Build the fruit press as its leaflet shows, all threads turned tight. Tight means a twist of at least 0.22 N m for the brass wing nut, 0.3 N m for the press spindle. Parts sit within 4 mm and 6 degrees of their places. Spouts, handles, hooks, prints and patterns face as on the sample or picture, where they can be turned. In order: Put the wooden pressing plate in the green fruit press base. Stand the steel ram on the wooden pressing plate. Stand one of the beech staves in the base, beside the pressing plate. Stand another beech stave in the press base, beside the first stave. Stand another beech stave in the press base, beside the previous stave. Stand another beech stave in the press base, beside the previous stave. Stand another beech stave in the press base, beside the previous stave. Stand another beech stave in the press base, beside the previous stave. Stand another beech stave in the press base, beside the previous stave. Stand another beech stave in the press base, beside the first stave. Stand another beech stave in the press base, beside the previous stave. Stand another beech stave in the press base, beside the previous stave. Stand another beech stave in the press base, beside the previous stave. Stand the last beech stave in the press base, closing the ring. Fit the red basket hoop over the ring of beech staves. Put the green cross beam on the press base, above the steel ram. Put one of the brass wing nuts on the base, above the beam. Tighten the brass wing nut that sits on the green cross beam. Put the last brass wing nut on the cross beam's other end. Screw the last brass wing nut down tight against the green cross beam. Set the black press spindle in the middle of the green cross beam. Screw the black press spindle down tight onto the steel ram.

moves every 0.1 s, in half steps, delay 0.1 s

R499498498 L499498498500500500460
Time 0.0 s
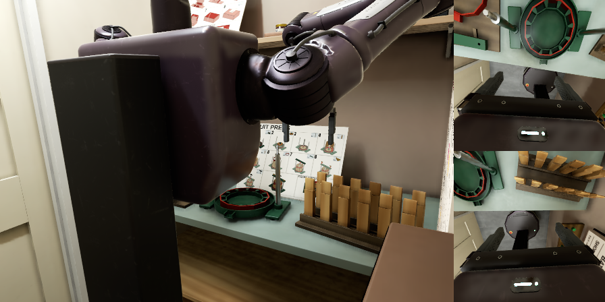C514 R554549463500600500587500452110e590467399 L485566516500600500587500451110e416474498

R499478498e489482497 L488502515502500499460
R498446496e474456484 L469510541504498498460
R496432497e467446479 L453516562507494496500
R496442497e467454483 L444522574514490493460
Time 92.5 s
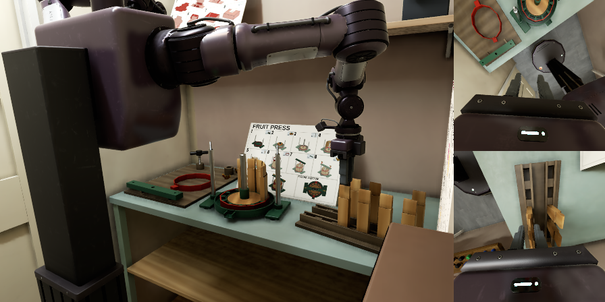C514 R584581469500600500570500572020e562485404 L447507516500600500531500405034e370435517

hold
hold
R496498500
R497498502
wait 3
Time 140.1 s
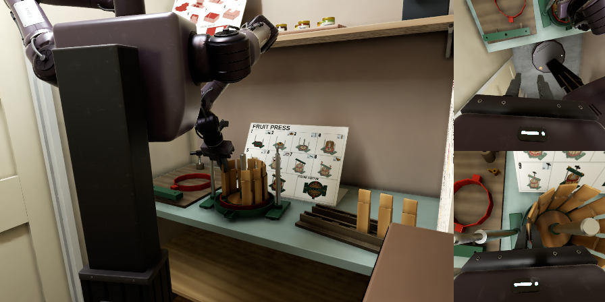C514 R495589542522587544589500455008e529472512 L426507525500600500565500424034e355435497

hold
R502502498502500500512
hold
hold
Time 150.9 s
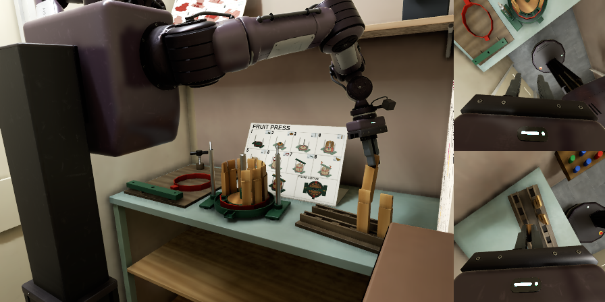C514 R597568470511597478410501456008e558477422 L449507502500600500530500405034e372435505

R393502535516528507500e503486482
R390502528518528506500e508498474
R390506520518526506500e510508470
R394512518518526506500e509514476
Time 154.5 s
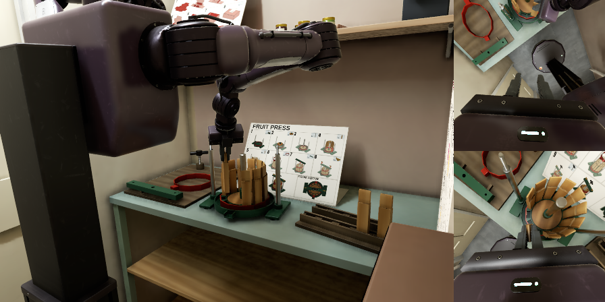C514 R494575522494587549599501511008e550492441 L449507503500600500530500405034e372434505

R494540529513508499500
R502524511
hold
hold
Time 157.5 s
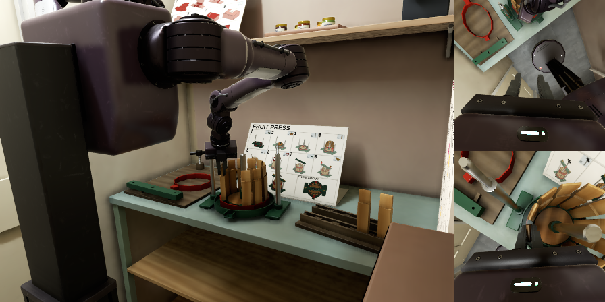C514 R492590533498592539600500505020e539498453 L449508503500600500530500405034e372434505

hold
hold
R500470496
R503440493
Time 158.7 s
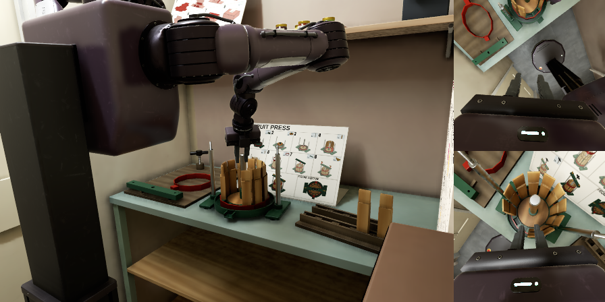C514 R515575514493592539598500517020e559488424 L449508502500600500530500405034e372434505

R576498430500484500500e526494404
R576500430500482500500
R578498431497482499500
R579500430491484496500
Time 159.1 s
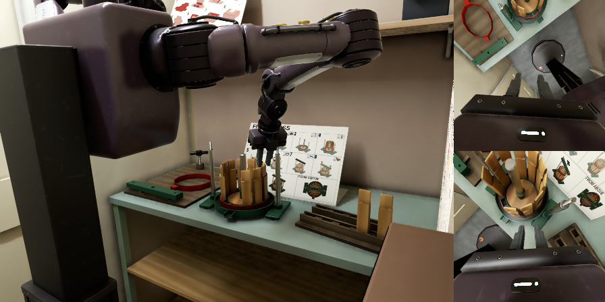C514 R532574499488592538595500530020e563488402 L449507502500600500530500405034e372435504

R580502432485484495500
R582502431481482493500e499486472
R582502431480482491500e498484482
R584502434482484490500e499488487
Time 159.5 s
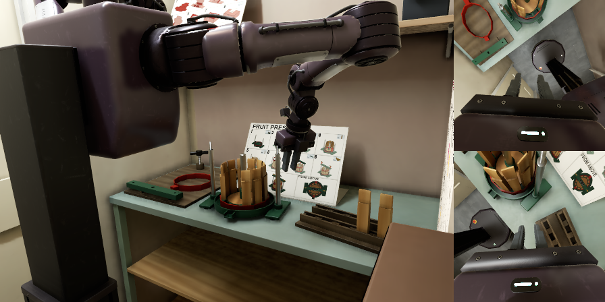C514 R550575483488596526591500543020e563485394 L449507502500600500530500405034e372434505

R586502438482484490500e499490494
R590500440482484490500
R592504444481482488500
R592506448483482487500
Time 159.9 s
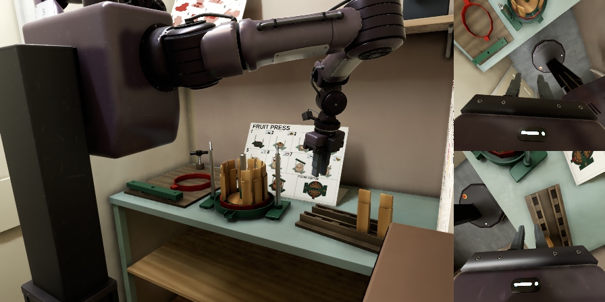C514 R570576470492599512585500553020e563484392 L449507502500600500530500405034e372435504

R591508446483484487500
R589508443487484490500e501494516
R586510440493482493500e500496504
R580510444498484497500
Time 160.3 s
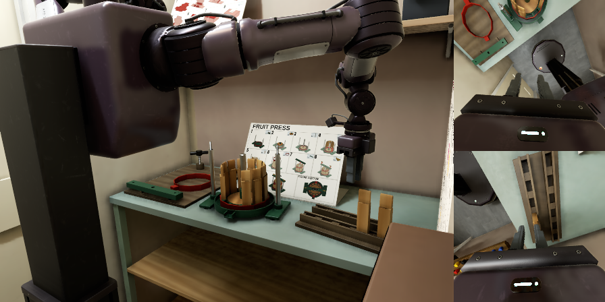C514 R591578458499600500577501564020e563483393 L449507503500600500530500405034e372435505

R562512452499488498500
R544510468499490498500
R521504485
R502500496
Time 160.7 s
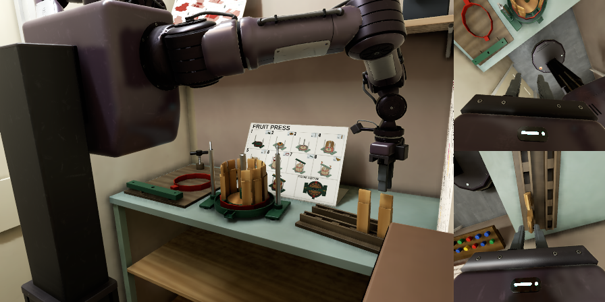C514 R604581449500600500571501571020e563484393 L449507502500600500530500405034e372435505

R496498500
hold
hold
hold
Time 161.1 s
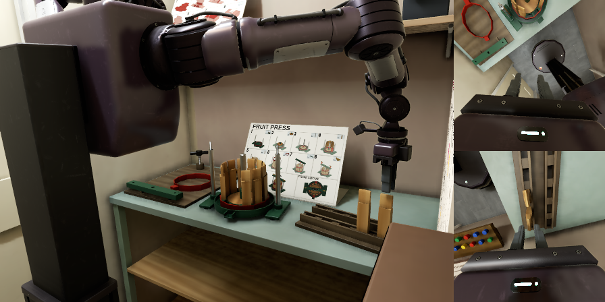C514 R604581449500600499571500571020e563484393 L449507502500600500530500405034e372435505

hold
R496498500
hold
hold
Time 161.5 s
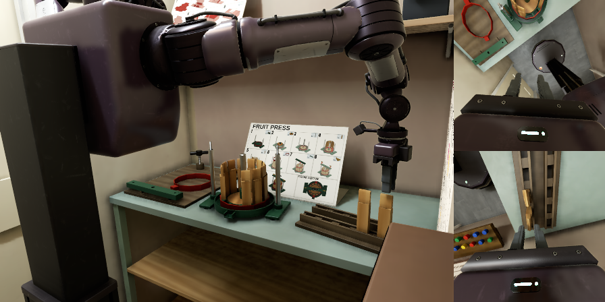C514 R604581449500600499571500571020e563484393 L449507502500600500530500405034e372435505

hold
hold
R494524499
R494548501502498499500
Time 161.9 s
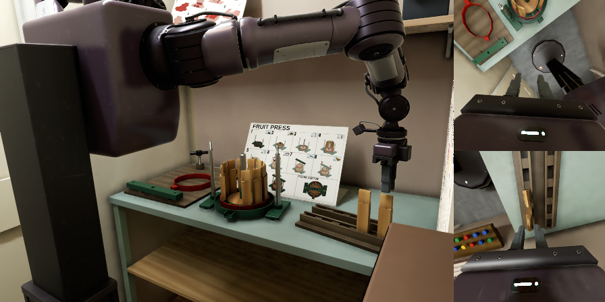C514 R604583449500600500571500571020e563485394 L449507502500600500530500405034e372435505

R494552501
R497542502
R496524500500500500500
hold
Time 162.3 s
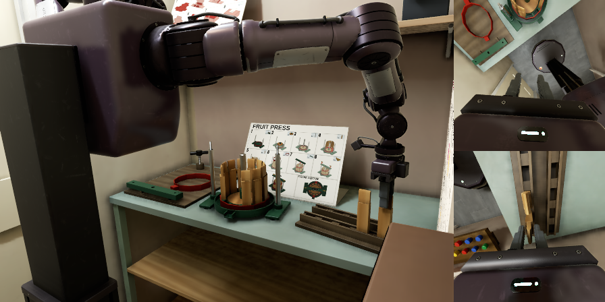C514 R603593449500600500570500571020e563489396 L449507502500600500530500405034e372435505

hold
R497496499500500500480
hold
hold
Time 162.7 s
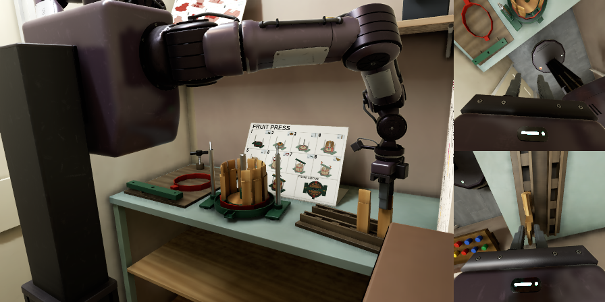C514 R603593450500600500570500571016e563489396 L449507502500600500530500405034e372435505

hold
hold
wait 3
R497466499
R497434499
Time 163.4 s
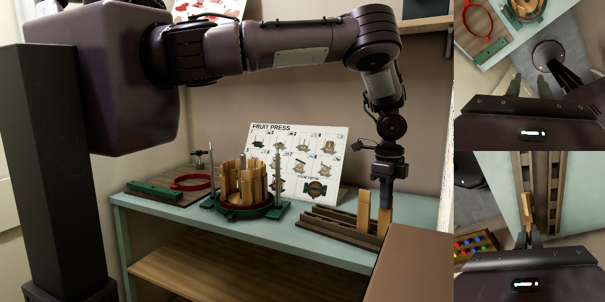C514 R603592449500600500570500571008e563488395 L449507502500600500530500405034e372435505

R497416499
R496410498
R496402500500502500500
R494396506
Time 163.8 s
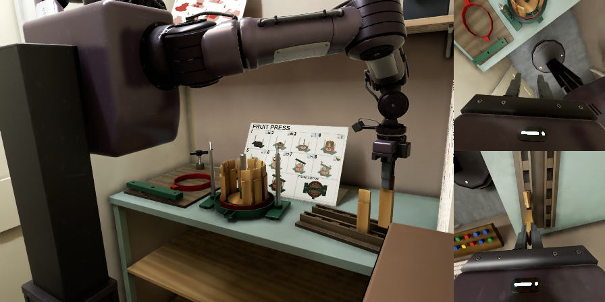C514 R603574449500600500570500571008e563482391 L449507502500600500530500405034e372435505

R491394512500502500500
R488398522500504500500e490440522
R476408534501504502500e487428532
R460418546501504502500e484436535
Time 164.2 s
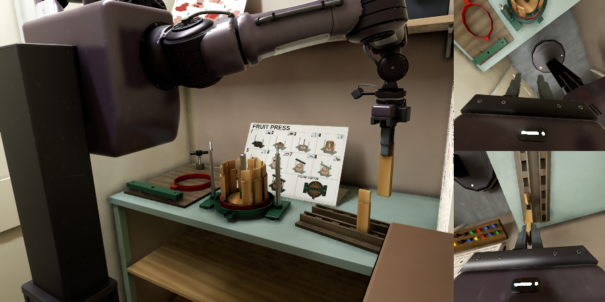C514 R602552453500600501572500569008e561471393 L450507502500600500530500405034e372435505

R437444555502504503500e488458533
R424466560502504503500e492474529
R416482558502504503500e495484526
R409490558504504502500e492480526
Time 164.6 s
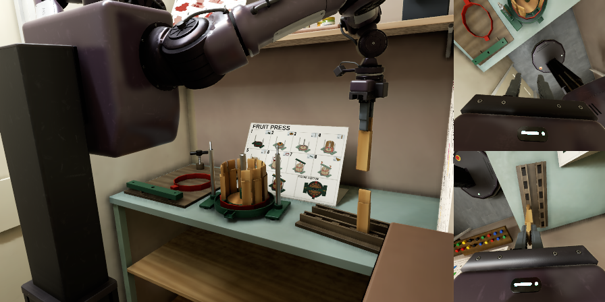C514 R588541466498600502574500567008e559464398 L449507502500600500530500405034e372434505

R406494553504504502500e491482524
R405494551504504502500e493488528
R404498550504504502500e495494534
R403500548502504503500e494494536
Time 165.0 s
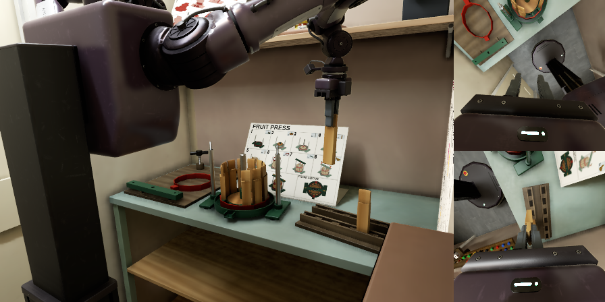C514 R568540478497600505576500565008e557461403 L449507502500600500530500405034e372435505

R404500550502504503500e494494539
R405500549504504502500e492496545
R404502547504502502500e491496546
R403502545504502502500e487496552
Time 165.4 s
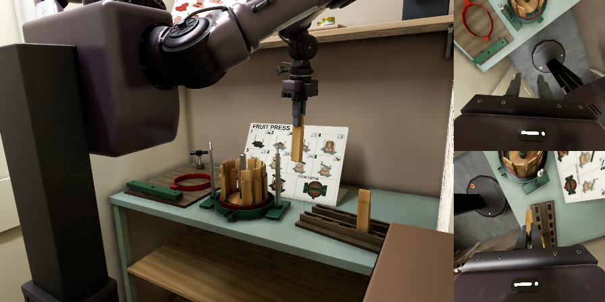C514 R548540489495600507578500563008e555459412 L449507503500600500530500405034e372435505

R404502547504504502500e483498557
R405502549505504504500e480498559
R407506550503504505500
R407510550504504502500
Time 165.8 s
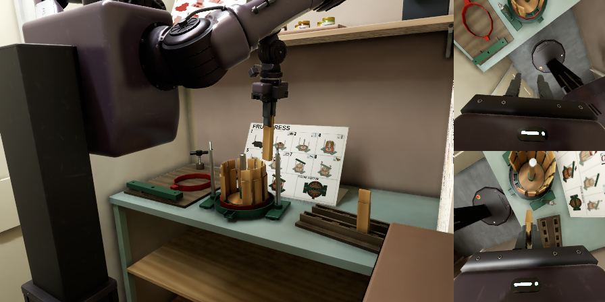C514 R527541500493599509580500561008e551459424 L449507502500600500530500405034e372434505

R411520550504504502500
R417530549504504502500
R428550544504504502500e468524567
R440568537504504502500e476540560
